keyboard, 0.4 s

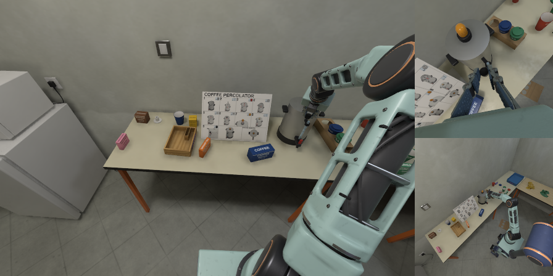R 493 477 645, 36 82 46, 79 0 -61, 23. Base. Camera 771, 0 71 71, 100 0 0

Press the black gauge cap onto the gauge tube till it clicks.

> d13 f22 s1 x23
